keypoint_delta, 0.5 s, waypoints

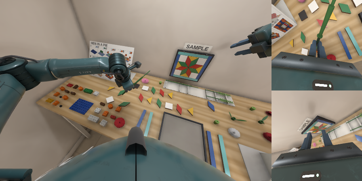R 490 180 452, -8 61 78, 66 62 -42, 35. L -37 366 378, 14 92 36, 42 27 -87, 7. Base. Head 0 46. Camera 537, 0 72 70, 100 0 0

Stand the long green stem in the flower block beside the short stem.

R501501500500499500500499500 L501500500497498506503502495 B500507516
